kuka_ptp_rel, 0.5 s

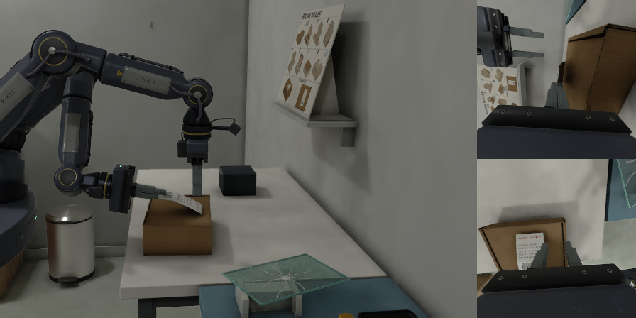R joints -28 52 -40 60 11 75 1, 601 -173 157, 0 0 -100, -7 -100 0, 34. L joints -36 64 10 112 39 -82 -120, 517 -91 120, 99 -9 -14, -14 1 -99, 0. Torso joints 469. Base. Camera 515 -1346 496, 15 96 -22, 99 -15 3

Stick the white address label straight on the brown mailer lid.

R: PTP_REL {A1 -3.09, A2 5.92, A3 2.68, A4 0.63, A5 1.35, A6 -4.49, A7 5.96}
L: PTP_REL {A1 -0.10, A2 3.78, A3 -1.00, A4 -0.37, A5 -1.14, A6 -2.20, A7 2.68}
L: GRIP(0.5)
